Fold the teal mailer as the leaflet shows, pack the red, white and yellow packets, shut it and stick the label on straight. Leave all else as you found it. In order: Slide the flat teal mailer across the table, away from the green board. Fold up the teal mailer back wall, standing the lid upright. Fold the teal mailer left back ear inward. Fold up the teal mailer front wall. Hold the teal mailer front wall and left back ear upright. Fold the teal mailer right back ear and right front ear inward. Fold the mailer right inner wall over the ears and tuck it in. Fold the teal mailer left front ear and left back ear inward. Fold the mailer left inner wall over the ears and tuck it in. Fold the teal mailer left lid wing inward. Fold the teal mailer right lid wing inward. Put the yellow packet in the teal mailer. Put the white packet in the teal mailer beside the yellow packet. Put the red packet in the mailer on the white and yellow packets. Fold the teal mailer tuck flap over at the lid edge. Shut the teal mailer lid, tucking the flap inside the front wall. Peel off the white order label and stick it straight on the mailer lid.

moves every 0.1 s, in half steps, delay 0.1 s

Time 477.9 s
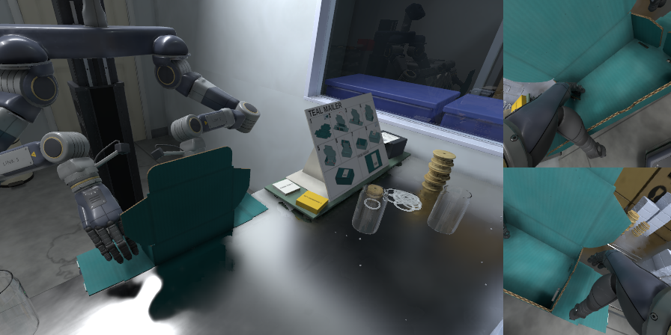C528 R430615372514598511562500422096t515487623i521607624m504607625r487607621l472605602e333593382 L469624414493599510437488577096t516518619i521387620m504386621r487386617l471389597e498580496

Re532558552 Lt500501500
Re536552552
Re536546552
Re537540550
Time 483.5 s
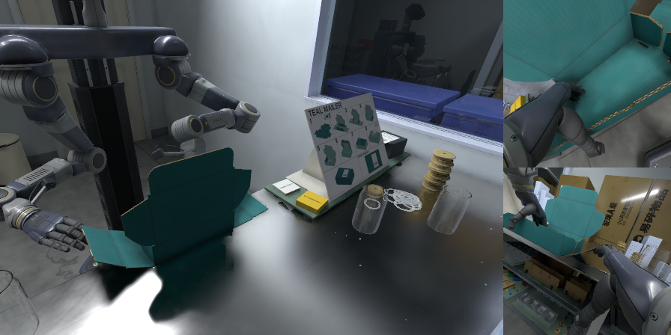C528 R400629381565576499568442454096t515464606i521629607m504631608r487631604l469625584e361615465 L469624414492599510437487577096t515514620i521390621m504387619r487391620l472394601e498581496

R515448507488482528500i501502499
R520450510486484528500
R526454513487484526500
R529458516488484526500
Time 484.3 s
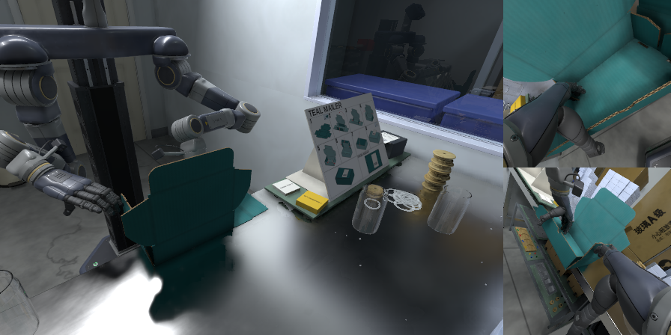C528 R408610386531595494593469480096t515464606i521630606m504631608r487631604l469625584e353620445 L469624414492599510437487577096t515514620i521390621m504387619r487391620l472394601e498581496

Ri501500500
R502500500500498500500t500502503i500497503m500497503r500498502l501497503
R505496495500492500500t500509508i500489510m500489509r500489509l503491510
R511492488498486502500t500512509i500488510m500488510r500488510l502489511
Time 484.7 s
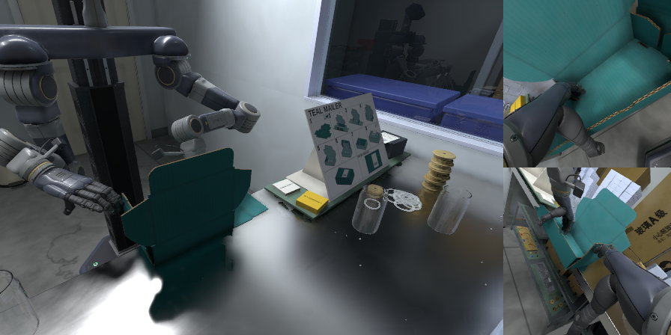C528 R408609386531595494593469482096t515465608i521629608m504629610r487629606l470622587e353620445 L469624414492599510437487577096t515514620i521390621m504387619r487391620l472394601e498581496

R513492484498482502500t500510507i500488509m500488509r500488509l501488510
R516490483498480502500t500507505i500488508m500488508r500488508l500489509
R516490483498482502500t500504503i500489507m500487507r500488507l500489507
R513490484498482502500t500504502i500489506m500487504r500488505l500490506
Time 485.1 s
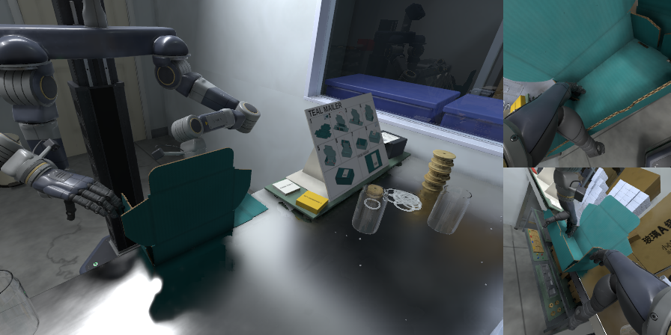C528 R411607383530595497595470495096t515478618i521612621m504612622r487613618l472607600e353621434 L469624414492599510437487577096t515514620i521390621m504387619r487391620l472394601e498581496

R516490481496480501500t500504502i500488504m500488502r500488502l500493504
R521492478495478503500t500507504i501489502m500489501r500488501
R521492476495476503500t500508504i501489500m500487500r500488500l500498501e496486438
R522492474494476501500t500512504i501491499m500488500r500488500l500498501
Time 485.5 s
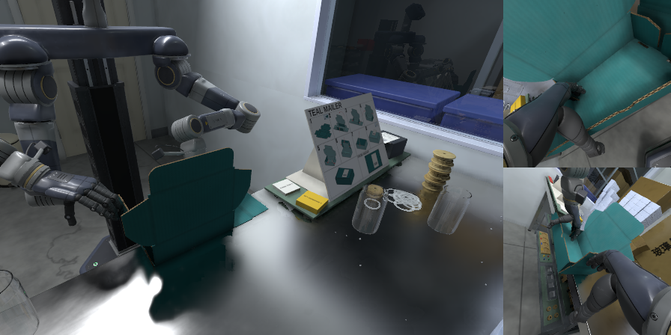C528 R415605379529596499595471512096t515484621i521595626m504596626r487597622l472598605e354619421 L469624414492599510437487577096t515514620i521390621m504387619r487391620l472394601e498581496

R522492474494478501500t500513502i500491499m500488500r500489500
R523492476493476503500i500489500m500488500r500488500
R524492481491476502500t500512500i500488500m500489500r500489500l500494503
R526492483491476502500t500512500i500495500m499495500r500495500l500493503
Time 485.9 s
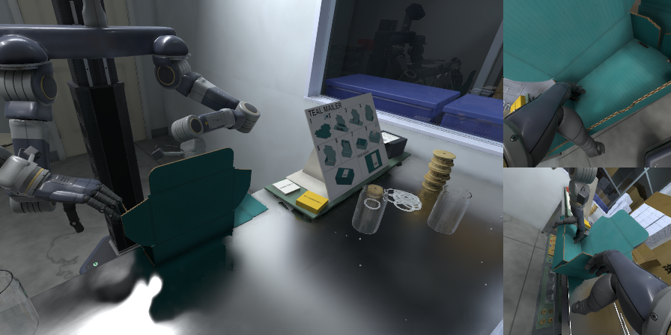C528 R420603373528596499591474531067t515498624i521581625m505580625r487581622l472597606e355615408 L469624414492599510437487577096t515514620i521390621m504387619r487391620l472394601e498580496

R528492483491474502500t500512500i500496500m499497500r500496500l501492502
R528492483492474500500t500511500m500499500l501487501
R528492485492474500500t500501500m500499500l500488500
R529492488491474502500t501510499i500493499m500497499e509470455
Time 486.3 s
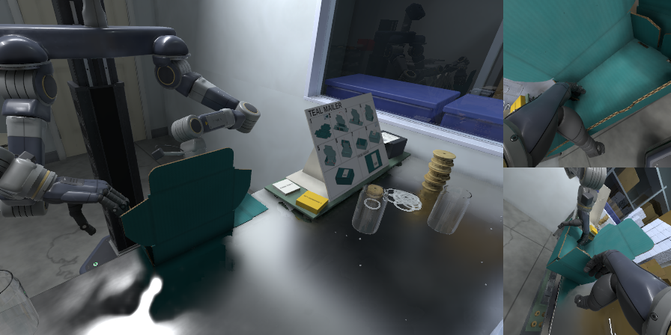C528 R425601369527596498584477550047t515513624i521576625m504575625r488576622l473582609e357610398 L469624414492599510437487577096t515514620i521390621m504387619r487391621l472394601e498580496

R532496494496478501500t502522497i499488498m500494499e502474462
R532502503500484498500t502529494i499485497m500493498e502484478
R535506509503486496500t499496501i500506501m500505501
R536506512503486496500m500509502
